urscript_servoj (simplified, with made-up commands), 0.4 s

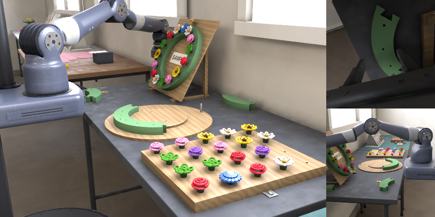R joints -30 81 19 0 81 30, 650 342 54, 0 -1 -100, 0 -100 1, 73. Torso joints 482. Base. Camera -91 -1260 396, 40 87 -29, 90 -43 -2
servoj([-0.5251, 1.4115, 0.3270, -0.0028, 1.4062, 0.5299])
rq_move(87)
set_torso([0.482])
set_base([0.000, 0.000, 0.0000])

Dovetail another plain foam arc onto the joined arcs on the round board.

servoj([-0.5198, 1.4746, 0.2801, -0.0009, 1.3900, 0.5647])
rq_move(149)
